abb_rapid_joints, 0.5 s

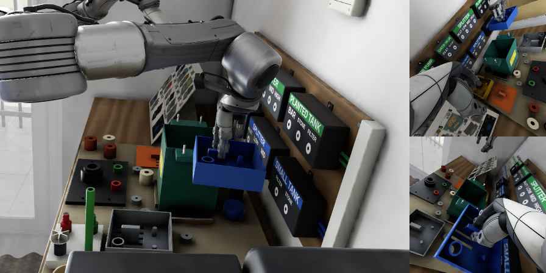R joints 99 59 -85 81 130 -67 -45, 704 -194 256, -1 -9 -100, 13 99 -9, 7, tips 16 38 134, 26 61 136, 7 61 135, -11 46 60. L joints 59 72 -24 123 91 -89 28, 571 272 316, -8 5 -100, -82 56 9, 50, tips 13 -18 134, 26 -84 136, 6 -84 135, -11 -43 72. Torso joints 656. Base. Camera 516 -941 623, 18 90 -40, 98 -13 14
T_ROB_R: MoveAbsJ [98.9,58.8,-85.0,81.1,129.9,-66.5,-45.2], vmax, fine, tool0;
T_ROB_R: g_MoveTo 6.9;
T_ROB_R: Set_thumb [16.5,38.0,134.1];
T_ROB_R: Set_index [25.9,60.7,135.6];
T_ROB_R: Set_middle [6.6,61.4,135.2];
T_ROB_R: Set_ring [-11.3,46.5,60.1];
T_ROB_L: MoveAbsJ [59.4,72.3,-24.1,123.1,90.5,-88.9,27.9], vmax, fine, tool0;
T_ROB_L: g_MoveTo 50.2;
T_ROB_L: Set_thumb [13.2,-17.7,134.0];
T_ROB_L: Set_index [25.6,-84.1,135.5];
T_ROB_L: Set_middle [6.4,-84.1,135.1];
T_ROB_L: Set_ring [-11.1,-43.3,71.7];
Set_torso [656.0];
Set_base [0.0,0.0,0.0];

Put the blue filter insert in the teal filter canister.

T_ROB_R: MoveAbsJ [113.0,60.7,-102.3,97.8,112.6,-46.2,8.8], vmax, fine, tool0;
T_ROB_R: g_MoveTo 0.0;
T_ROB_R: Set_thumb [18.5,57.0,127.1];
T_ROB_R: Set_index [23.5,49.8,131.5];
T_ROB_R: Set_middle [6.0,52.6,131.1];
T_ROB_R: Set_ring [-11.2,46.2,60.5];
T_ROB_L: g_MoveTo 50.5;
T_ROB_L: Set_thumb [12.9,-18.1,134.0];
T_ROB_L: Set_index [25.7,-84.2,135.5];
T_ROB_L: Set_middle [6.4,-84.4,135.2];
T_ROB_L: Set_ring [-11.1,-43.3,71.8];
